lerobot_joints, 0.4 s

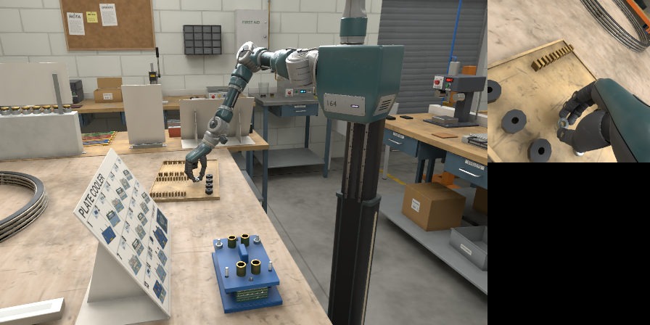R joints 68 109 -125 107 -15 -14 112, 248 -532 37, 1 1 -100, 93 -37 1, 11, tips 15 34 125, 24 61 126, 6 58 126, -10 40 62, -21 39 56. Torso joints 873. Base. Camera 1042 529 545, -67 -67 -32, -71 71 0
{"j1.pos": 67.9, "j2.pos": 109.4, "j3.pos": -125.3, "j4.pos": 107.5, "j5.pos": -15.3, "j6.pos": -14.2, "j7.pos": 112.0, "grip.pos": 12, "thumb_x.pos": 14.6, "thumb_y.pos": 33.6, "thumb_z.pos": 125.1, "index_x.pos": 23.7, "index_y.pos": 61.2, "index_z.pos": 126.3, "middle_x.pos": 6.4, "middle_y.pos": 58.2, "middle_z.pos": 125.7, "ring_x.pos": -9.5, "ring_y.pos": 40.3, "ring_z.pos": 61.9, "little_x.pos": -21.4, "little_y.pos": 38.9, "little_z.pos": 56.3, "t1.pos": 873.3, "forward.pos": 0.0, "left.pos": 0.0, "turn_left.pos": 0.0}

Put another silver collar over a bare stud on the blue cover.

{"j1.pos": 57.7, "j2.pos": 112.5, "j3.pos": -114.0, "j4.pos": 111.3, "j5.pos": -9.0, "j6.pos": -13.2, "j7.pos": 107.7, "grip.pos": 0, "thumb_x.pos": 15.0, "thumb_y.pos": 41.1, "thumb_z.pos": 123.4, "index_x.pos": 23.3, "index_y.pos": 56.4, "index_z.pos": 124.8, "middle_x.pos": 6.2, "middle_y.pos": 56.3, "middle_z.pos": 125.0, "ring_x.pos": -10.0, "ring_y.pos": 40.9, "ring_z.pos": 61.1, "little_x.pos": -21.4, "little_y.pos": 39.9, "little_z.pos": 54.8, "t1.pos": 873.4, "forward.pos": 0.0, "left.pos": 0.0, "turn_left.pos": 0.0}
